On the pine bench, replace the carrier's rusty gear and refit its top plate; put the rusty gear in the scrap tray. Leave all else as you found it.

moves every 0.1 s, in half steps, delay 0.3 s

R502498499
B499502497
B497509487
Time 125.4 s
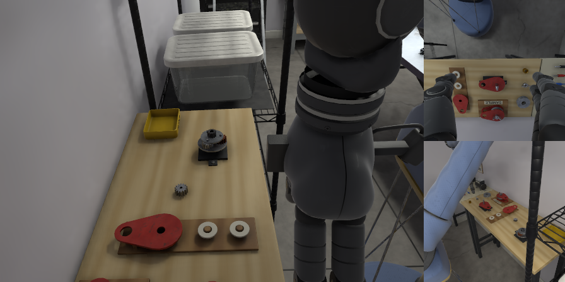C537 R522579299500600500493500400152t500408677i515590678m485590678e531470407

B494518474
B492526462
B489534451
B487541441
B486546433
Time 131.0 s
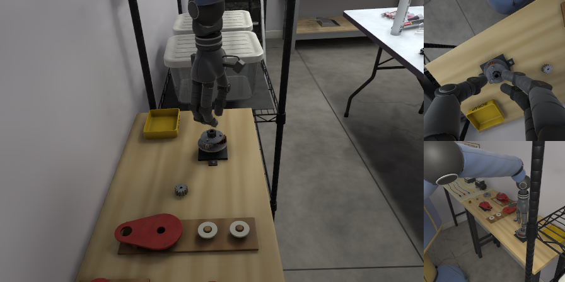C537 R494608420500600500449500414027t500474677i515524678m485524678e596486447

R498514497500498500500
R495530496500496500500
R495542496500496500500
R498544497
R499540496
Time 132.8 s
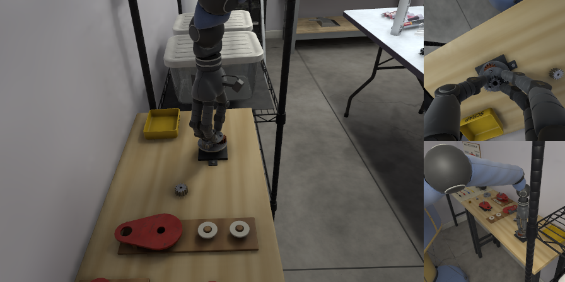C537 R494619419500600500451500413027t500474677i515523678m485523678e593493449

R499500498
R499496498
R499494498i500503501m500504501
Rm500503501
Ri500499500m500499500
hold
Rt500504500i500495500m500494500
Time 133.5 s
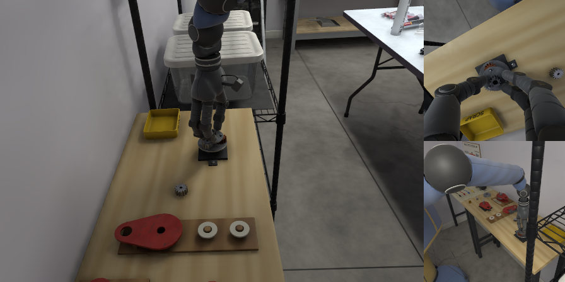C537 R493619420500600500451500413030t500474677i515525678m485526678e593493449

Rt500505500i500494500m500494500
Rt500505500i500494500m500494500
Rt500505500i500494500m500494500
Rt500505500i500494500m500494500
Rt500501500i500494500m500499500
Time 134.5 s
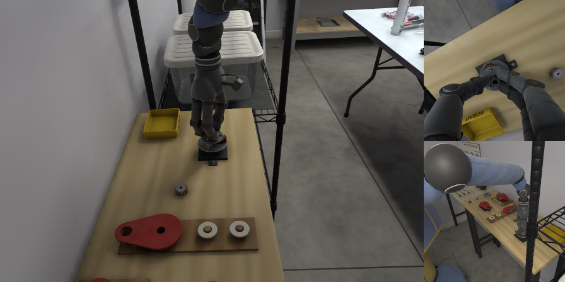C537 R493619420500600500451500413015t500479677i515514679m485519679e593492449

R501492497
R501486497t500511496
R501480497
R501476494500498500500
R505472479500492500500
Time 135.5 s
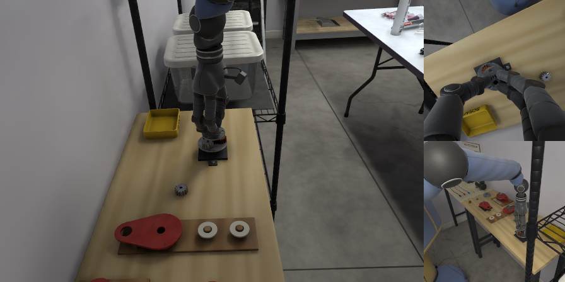C537 R495613414500600500457500410011t500482676i515513678m485518679e594489448

R530530414499474498500
R524554433499472498500
R513564462499476498500
R504558485500484500500
R501542494498492501500e483526504
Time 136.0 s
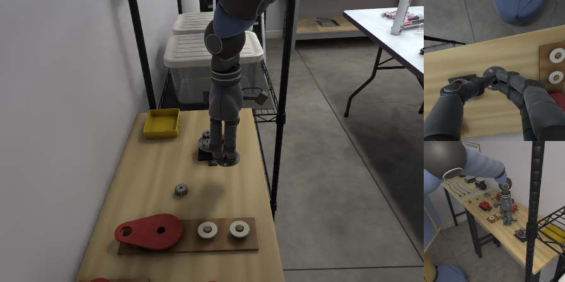C537 R503617390500600500478500403011t500482676i515513678m485518679e591485442

R502526496
R502514499500500500500
R499508498
R499502498
hold
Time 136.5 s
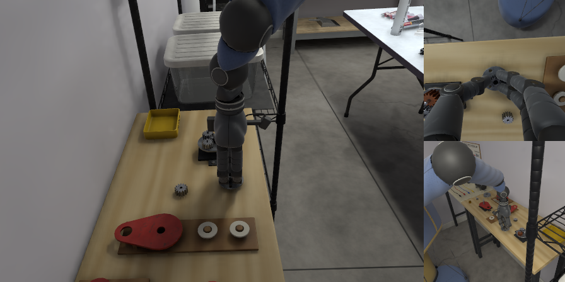C537 R504630387500600500488500401011t500482676i515513677m485518679e586492442

hold
hold
R499500496t500507498i500496499m500493498
Rt500501500i500499500m500499500
Rt500499500i500502500m500502500
Rt500498500i500503500m500503500
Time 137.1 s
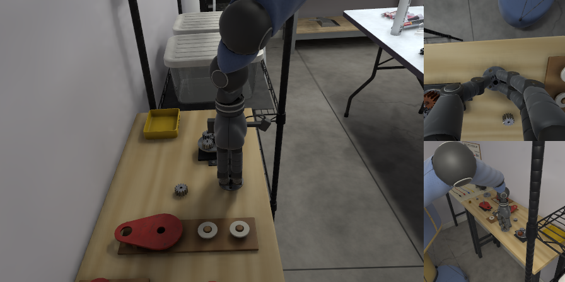C537 R504630388500600500488500401011t500482676i515513677m485518679e585493442

Rt500497500i500504500m500504500
Rt500492500i500511500m500508500
Rt500489499i500512500m500510499
Rt500489499m500510499
Rt500497500m500506500
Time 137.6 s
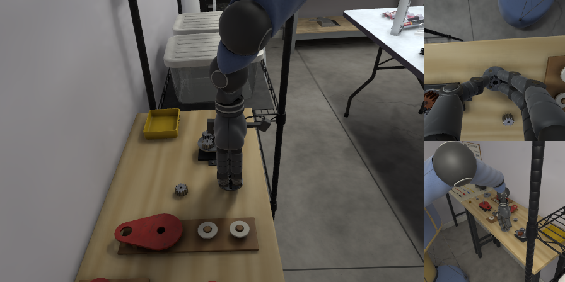C537 R504631387500600500488500401016t500479677i515516678m485520679e585493442

Rm500500501
R501488497t500503500m500498500
R501470497m500497500
R500452500500494500500t500501500
R499438506500486500500
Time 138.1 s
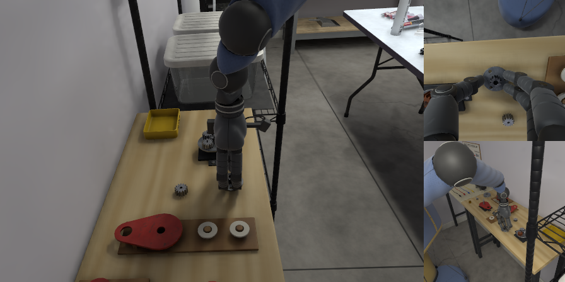C537 R504631387500600500488500401037t500469677i515527678m485530678e585493442

R495434525500478500500e529458492
R489440554500470500500e534458496
R487460580500468500500
R484482593500470500500
R484496593502472499500
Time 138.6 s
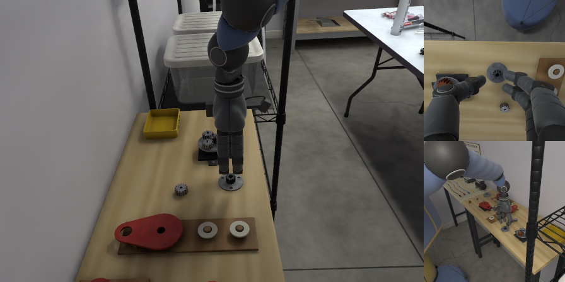C537 R504618390500600500497500400034t500471676i515528678m485528678e590485441

R484498583502476499500e510500508
R488498564501480502500e508500504
R492500542501486502500
R497502524503492501500
hold
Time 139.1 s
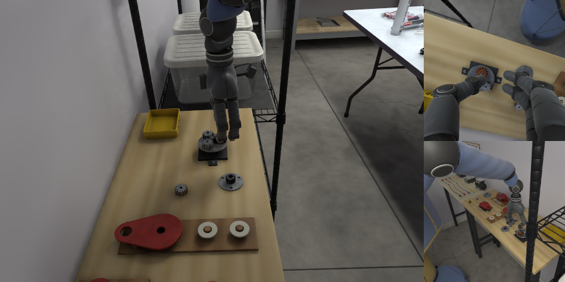C537 R500614413500600499524499403034t500471677i515528678m485528678e597481444

hold
hold
R501498497500500500500
hold
hold
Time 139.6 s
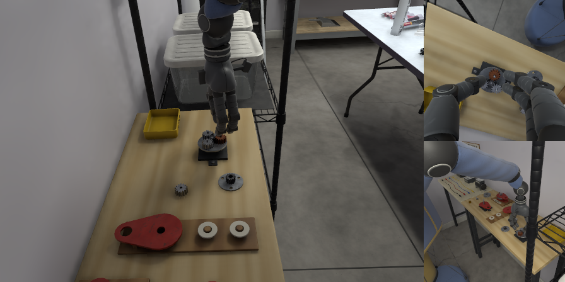C537 R499614420500600500531500405034t500471677i515528678m485528678e598481444

R499510498
R497522499
R497532499
R499536498
R501530497
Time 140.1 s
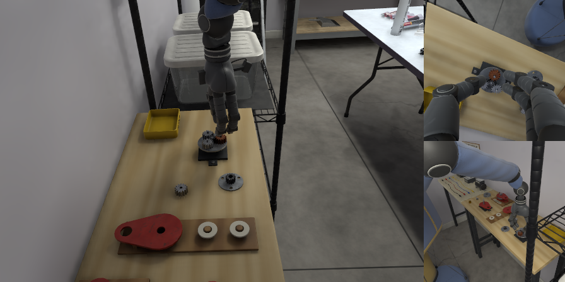C537 R499615420500600500531500405034t500471677i515528678m485528678e598482445

R501522497
R501510497
hold
hold
Rt500504500i500496500m500496500
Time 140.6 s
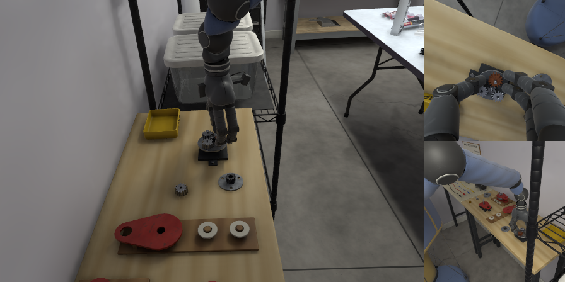C537 R498623420500600500531500405034t500471677i515528678m485528678e595487447

Rt500505500m500495500
Rt500505500i500496500m500495500
Rt500505500i500496500m500495500
Rt500505500i500496500m500495500
Rt500499500i500496500m500500499
Ri500499500m500501499
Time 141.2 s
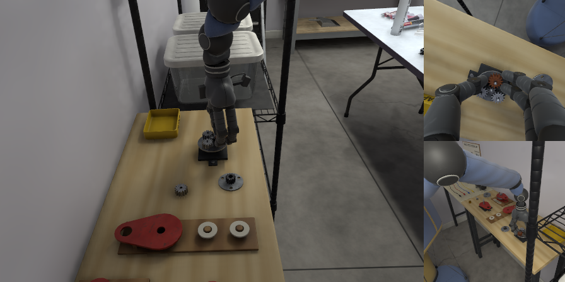C537 R498624420500600500531500405026t500475676i515524678m485524678e595487447

Rt500506498i500498499m500495498
Rt500511496i500496498m500492498
Rt500510497i500495498
Rm500492498
R501490497i500495499
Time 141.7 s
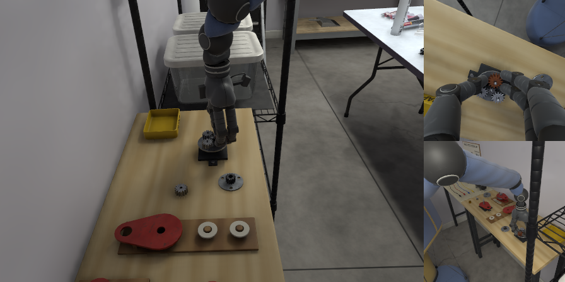C537 R499624420500600500531500405024t500476677i515521678m485523678e595487447

R501482497
R501468497e504484492
R496456501e506478488
R472458516500502500500m500491497e491488484
R444470536t500509497i500494498m500490497
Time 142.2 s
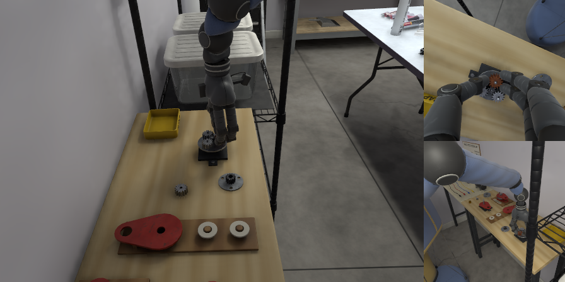C537 R499623420500600500531500405020t500478676i515520677m485522678e595487447

R424486552500502500500t500510497m500489497
R414494559t500511497i500493498
R413496560503502501500e439554481
R413496560503504501500t500511496i500494498m500489496e433564480
R413498560e429574478
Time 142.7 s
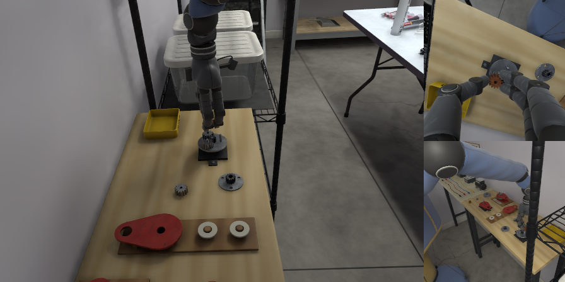C537 R489615427500600499530499405020t500478676i515519677m485522678e591485442

R413502560501502502500
R419522555501502502500e422586464
R430542546e426596466
R457558529503502501500
R480556514
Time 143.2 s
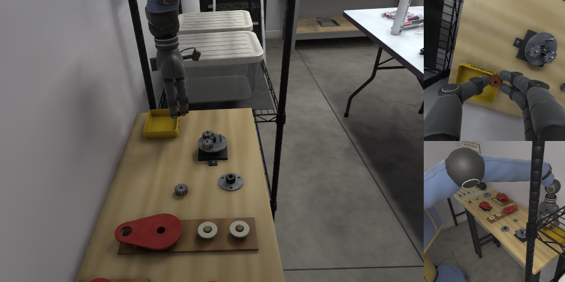C537 R465615444501600499528499404020t500479677i515519677m485522678e574500436

R495540503504502502500
R501526497
R501516497
R501510497
R501504497
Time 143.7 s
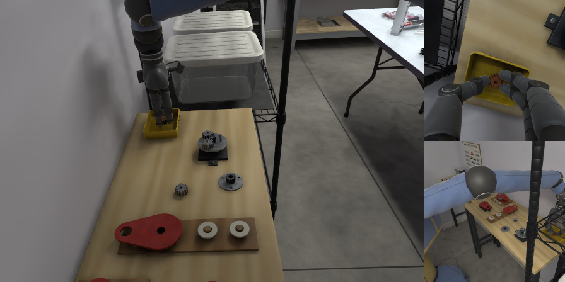C537 R455628452501600499526499403020t500479677i515519677m485522678e563516431

hold
hold
hold
hold
hold
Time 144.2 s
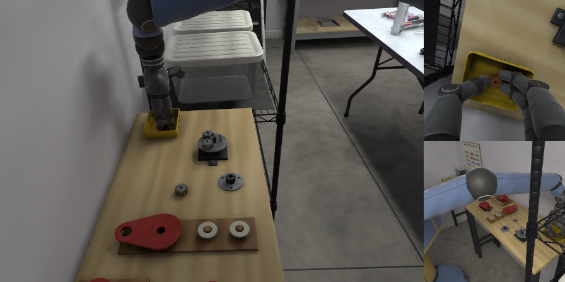C537 R455630452500600500526500403020t500479676i515519677m485522678e563518432

R503500498
hold
R502498499
hold
hold
Rt500505498i500497499m500494498
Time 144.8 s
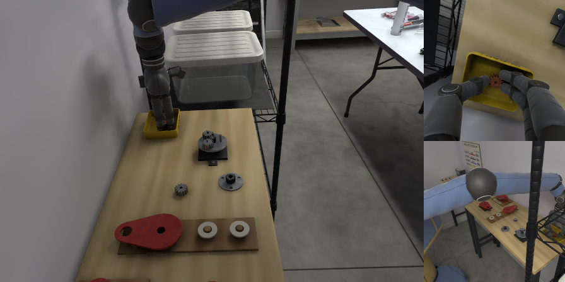C537 R455630452500600500526500403020t500479676i515519677m485522678e564518433

Rt500500501i500499500m500499500
Rt500499500i500502500m500501500
Rt500498500i500503500m500503500
Rt500497499i500504500m500504500
Rt500494500i500506500m500505500
Rt500495500
Rm500501500
hold
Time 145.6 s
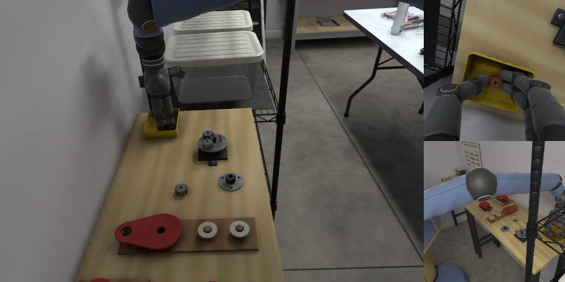C537 R455631452500600500526500403025t500476677i515522678m485525678e563518433

hold
R501488497
R501472497
R503450491
R506432481500496500500
R512428458500494500500
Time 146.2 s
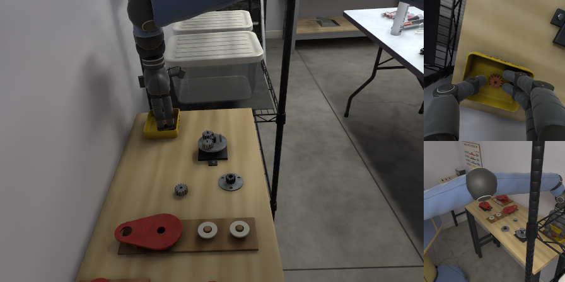C537 R455630452500600500526500403034t500471677i515527678m485528678e563518433

R521442425500494500500
R526464400499494498500
R529482390499494498500
R530496388499494498500e511478498
R531498389500494500500
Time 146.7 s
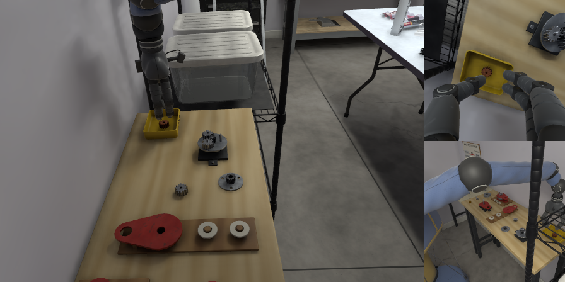C537 R457615443499600500529501404034t500471677i515527678m485528678e568506432

R533498385499494498500
R533498385499494498500
R530500385499494498500
R530500388e491496484
R528506393497496499500e488498482
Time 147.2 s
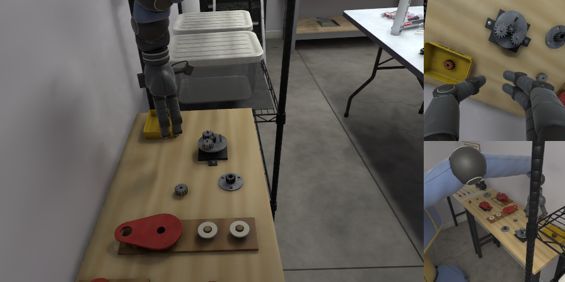C537 R465613415500600501534501406034t500471677i515527678m485528678e572499432

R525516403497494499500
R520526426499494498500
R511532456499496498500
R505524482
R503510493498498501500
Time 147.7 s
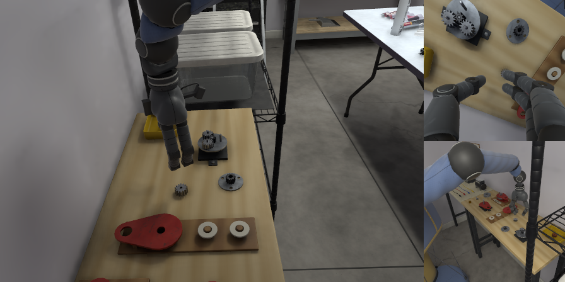C537 R472615386500600500539501408034t500471677i515527678m485528678e570497428

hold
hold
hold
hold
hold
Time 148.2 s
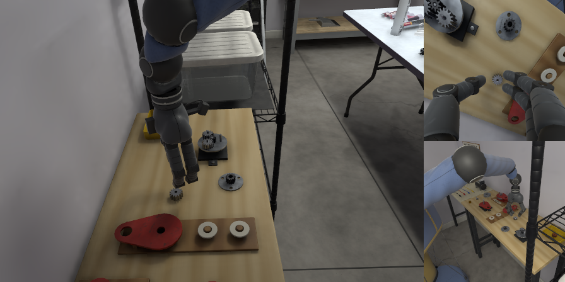C537 R474620381500600500541500409034t500471677i515527678m485528678e568500427

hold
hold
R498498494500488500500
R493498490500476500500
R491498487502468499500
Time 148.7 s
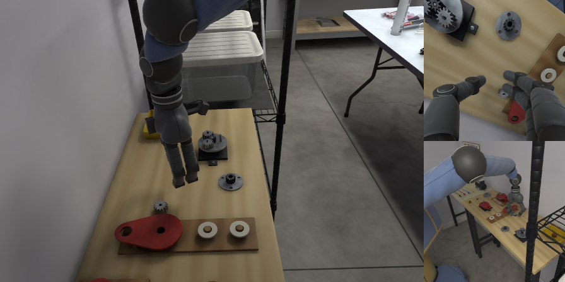C537 R474620381500600500541500409034t500471677i515527678m485528678e568500428

R491498487502466499500
R493498486500464500500
R493498486500464500500e492490478
R492498488500464500500e493488476
R492498488500464500500
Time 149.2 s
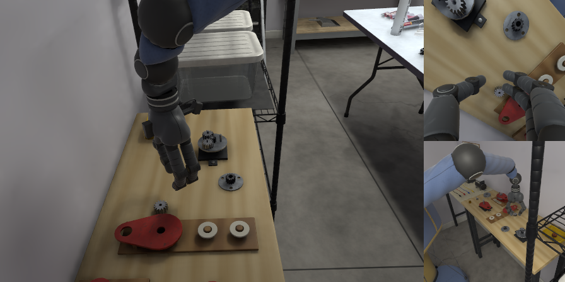C537 R472620379500600500559500419034t500471677i515527678m485528678e567498424

R491498487500464500500
R490498485500464500500
R491498487500464500500
R492498488500464500500
R493498486498464501500
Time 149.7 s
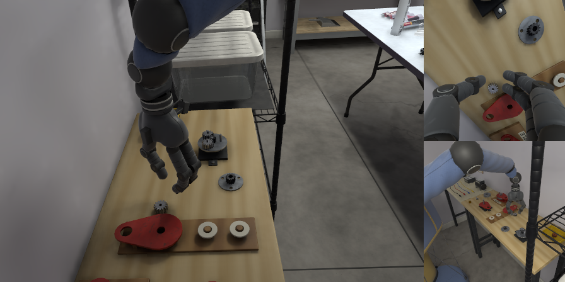C537 R470620376501600500583500444034t500471677i515527678m485528678e565495418

R493498486498464501500
R492498488501464502500
R491498487501464502500
R490498485500464500500e491490470
R491498487500466500500
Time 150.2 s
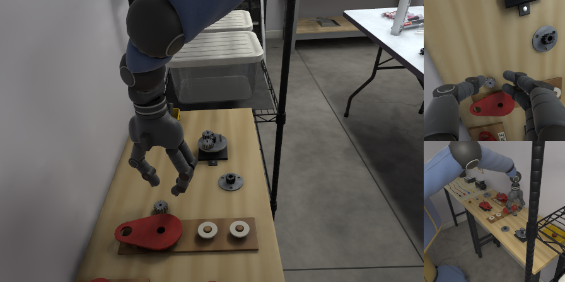C537 R467620373501600500597499474034t500471677i515527678m485528678e564492412

R492496488500468500500
R493496490500472500500
R498498494500484500500
hold
hold
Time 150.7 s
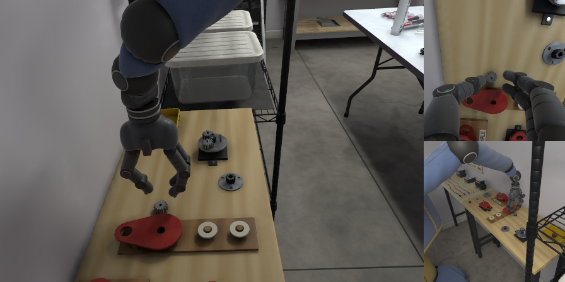C537 R465620370500600500600500506034t500471677i515527678m485528678e562489405

hold
hold
R495510493
R492524488500498500500e482534505
R492538488e478552517
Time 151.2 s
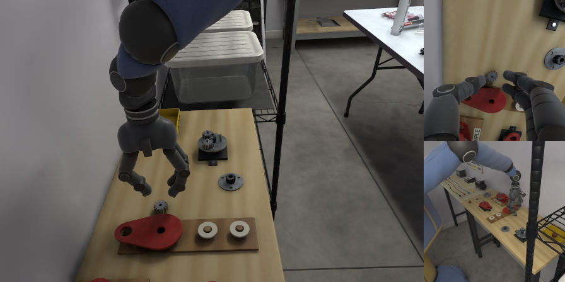C537 R464620369500600500599500513034t500471677i515527678m485528678e562488404

R495542493
R501536497
R502524496
R502510499
R502502499
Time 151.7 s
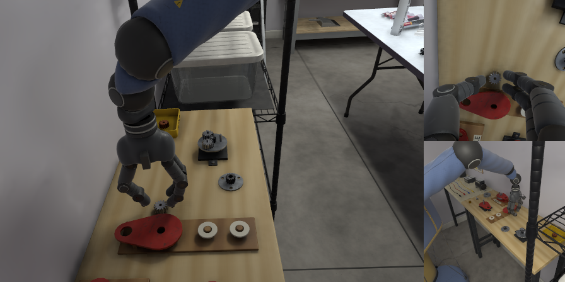C537 R462628367501600500599499514034t500471677i515527678m485528678e558496405

hold
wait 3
R500496500
hold
hold
hold
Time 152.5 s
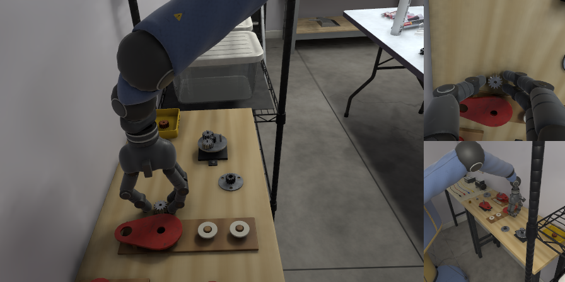C537 R463632367500600500599500514034t500471677i515527678m485528678e557498406

Rt500505500i500496500m500495500
hold
Rt500505500i500496500m500495500
Rt500505500i500496500m500495500
Rt500505500i500496501m500499500
Rt500500499i500496501
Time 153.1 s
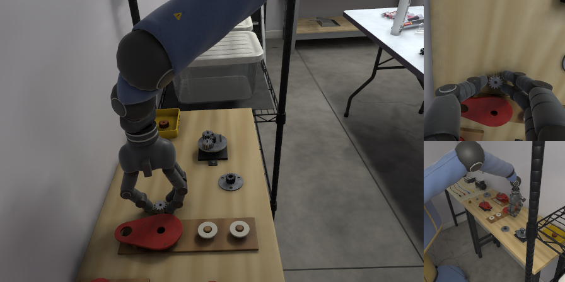C537 R462631367500600500599500514027t500475677i515524678m485524678e557498406

Rt500499499i500495500
Rt500504499i500498499m500497499
Rt500509498i500497498m500494498
Rt500512497i500496498m500492498
R502492499t500510497i500495498
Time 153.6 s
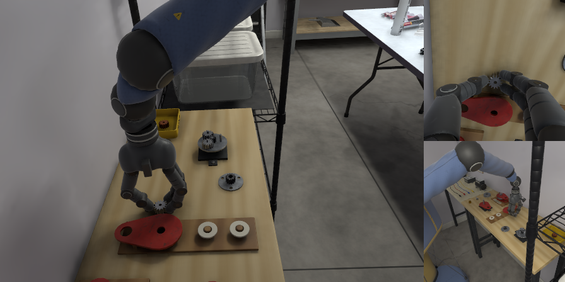C537 R462631367500600500599500514023t500476677i515519679m485523678e557498406

R502482499i500494498
R503466501500508500500m500491497
R504450502500522500500
R511440512501536502500t500509497i500493498m500490497
R520436525501546502500t500511496i500492497
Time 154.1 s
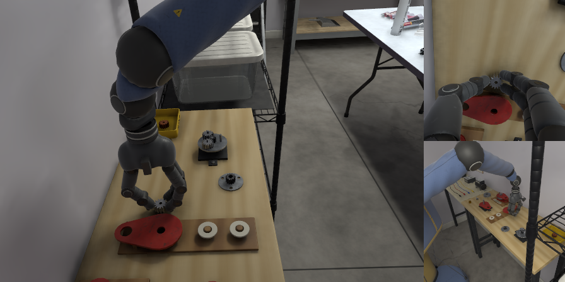C537 R462629367500600500599500514020t500479677i515520678m485523679e558497406

R532442543500552500500m500489496
R543458563499556498500i500492497
R552476576499556498500t500512496
R559490583500554500500e549504583
R564496590500554500500e555506584
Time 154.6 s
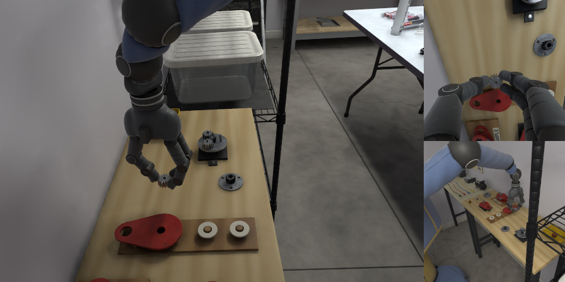C537 R468615375499600500597501476019t500479677i515519678m485523678e565492413

R565496591501556497500e558510584
R565498591501556497500e558516581
R561498589502554499500e559516576
R559500586502550499500e559516569
R554500579500542500500e556514561
